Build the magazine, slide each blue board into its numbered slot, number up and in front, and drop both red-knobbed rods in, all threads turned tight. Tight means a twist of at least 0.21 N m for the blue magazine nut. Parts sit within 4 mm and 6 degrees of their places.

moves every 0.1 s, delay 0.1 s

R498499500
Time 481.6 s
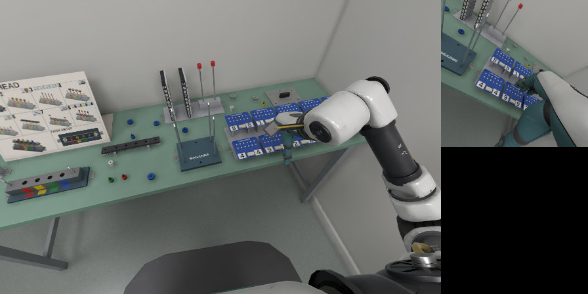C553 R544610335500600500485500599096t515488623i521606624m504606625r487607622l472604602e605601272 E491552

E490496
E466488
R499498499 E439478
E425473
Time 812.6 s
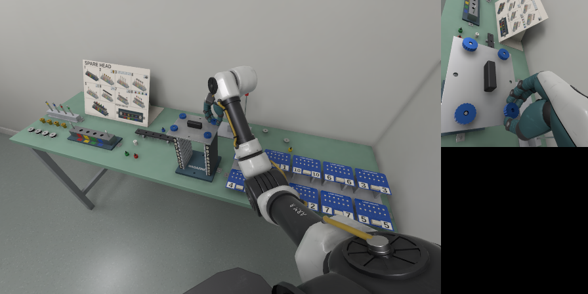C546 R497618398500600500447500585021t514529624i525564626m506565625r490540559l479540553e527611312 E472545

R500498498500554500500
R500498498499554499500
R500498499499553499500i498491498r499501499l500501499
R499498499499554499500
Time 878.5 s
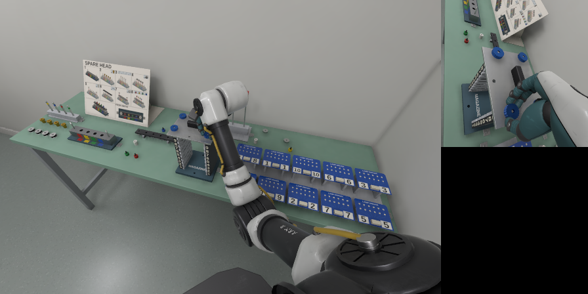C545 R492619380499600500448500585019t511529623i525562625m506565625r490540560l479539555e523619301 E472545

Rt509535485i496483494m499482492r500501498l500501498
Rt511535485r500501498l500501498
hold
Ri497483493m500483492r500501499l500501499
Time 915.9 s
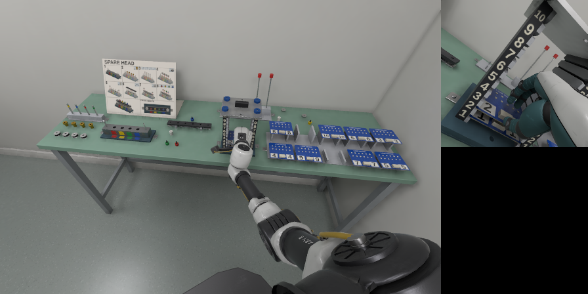C546 R524662417507584554510446583026t515527625i523567626m506567626r490540566l478539560e541626294 E472545

R495496467498500500500
R495497464498500500500
R496496467498500501500
R504494474497500500500
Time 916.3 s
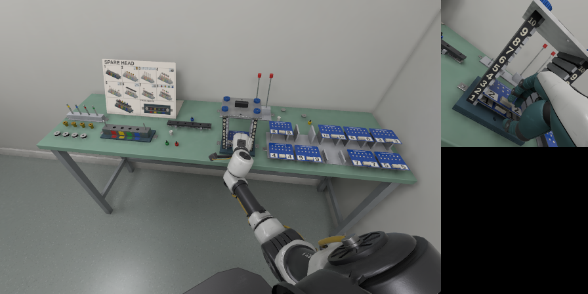C545 R522661404506585552510448585028t515525625i523569626m506568626r490540566l478539560e543631283 E472545

R514492479495499500500
R528488486493498500500
R540485491492497500500
R547482497491495500500
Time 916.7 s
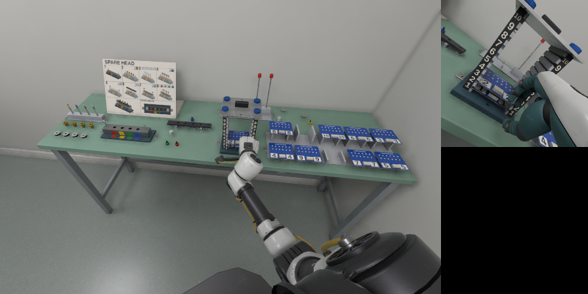C545 R532657398505589545508455589028t515525625i523569626m506568626r490540566l478539560e554632279 E472545

R548482500490494500500
R543482502490494500500
R536484502491494500500
R525488501494496500500
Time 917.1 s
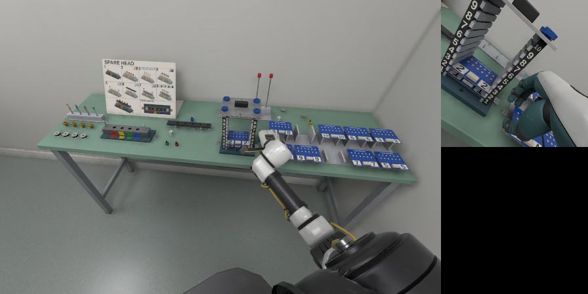C546 R549651398502594533500467594028t515525625i523569626m506568626r490540566l478539560e574623283 E472545

R515492501496497500500
R507496500
hold
hold
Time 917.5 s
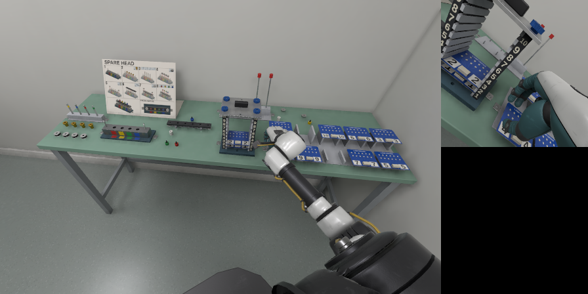C546 R554650398501596529497471596028t515525625i523569626m506568626r490540566l478539560e580619285 E472545

hold
hold
hold
R499499500
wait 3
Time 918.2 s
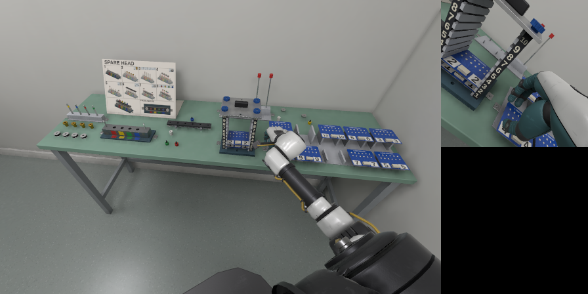C546 R554650398501596529498471596028t515525625i523569626m506568626r490540566l478539560e580619285 E472545

B500498499
B501493497
B501486493
B502478489
B502470485
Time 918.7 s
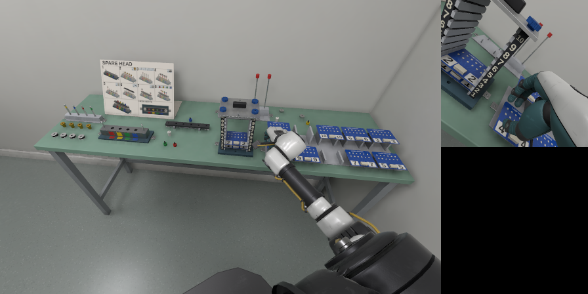C545 R555650399501596530498470596028t515525625i523569626m506568626r490540566l478539560e583619286 E472545

B503464482
B503458479
B503454477
B503451475
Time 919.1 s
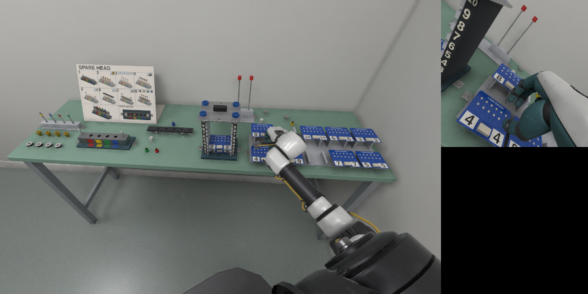C545 R554650399501596529498471596028t515525625i523569626m506568626r490540566l478539560e583619286 E472545

B504449474
B504448474
B503448474
B503448474
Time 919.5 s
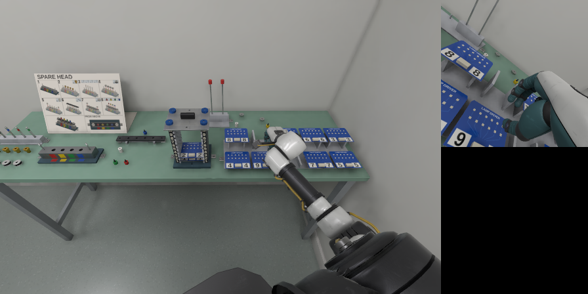C546 R554650398501596529498471596028t515525625i523569626m506568626r490540566l478539560e583619286 E472545

B503451475
B503455477
B503459479
B503464482
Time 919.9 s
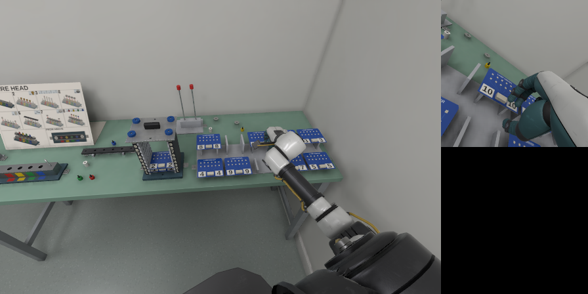C546 R553650398501596529498471596028t515525625i523569626m506568626r490540566l478539560e581619285 E472545

B503470485
B502478489
B501486493
hold
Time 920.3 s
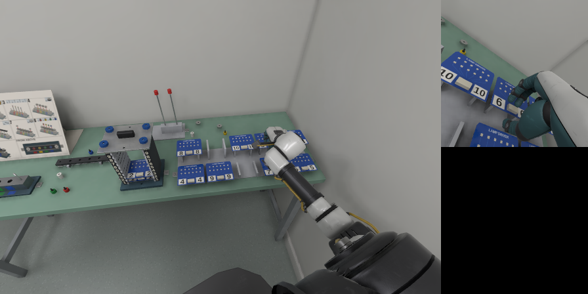C546 R553650398500596529498471596028t515525625i523569626m506568626r490540566l478539560e579619284 E472545

hold
hold
hold
hold
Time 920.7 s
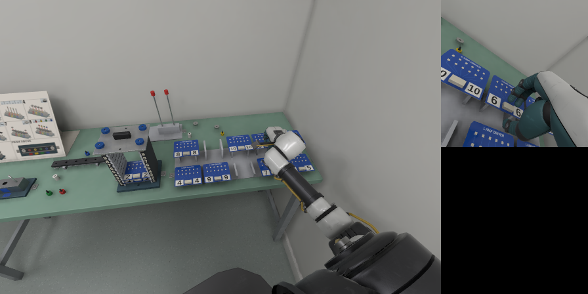C545 R553650398501596530498470595028t515525625i523569626m506568626r490540566l478539560e580619285 E472545

hold
hold
hold
hold
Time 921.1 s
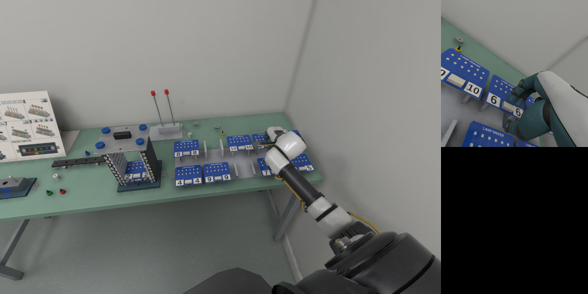C546 R554650398501596529498471596028t515525625i523569626m506568626r490540566l478539560e580619285 E472545

hold
hold
R503498502499499500500
R508497505498499500500
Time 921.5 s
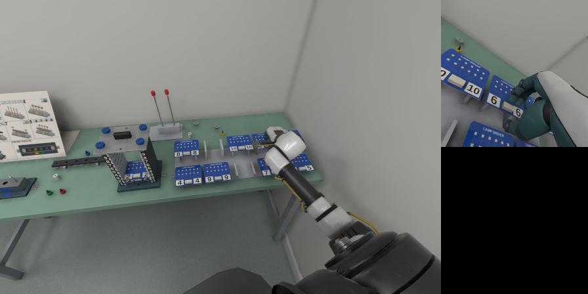C545 R554650398501596529498471596028t515525625i523569626m506568626r490540566l478539560e580619285 E472545

R517496510496498500500
R525496514494496500500
R534494518493495500500
R541493520492495499500
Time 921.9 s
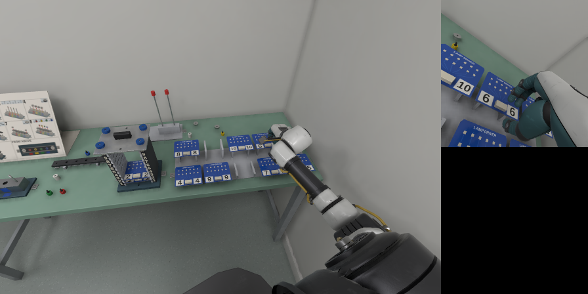C545 R561650403500597523493477597028t515525625i523569626m506568626r490540566l478539560e585612291 E472545

R544493521491495499500
R544496520491496499500
R538500516492497500500
R531504511494498500500
